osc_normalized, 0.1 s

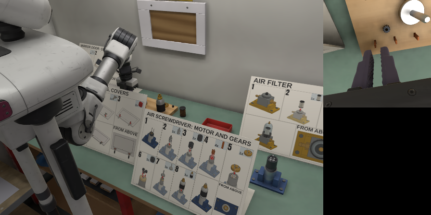R 745 329 885, 0 0 -100, 11 -99 0, 13. Base. Camera -69 -676 1638, 61 58 -55, 65 -76 -9

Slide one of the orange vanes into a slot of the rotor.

[0.000, 0.001, -0.030, 0.001, -0.001, -0.009, 0.77, 0.000, 0.000, 0.000]
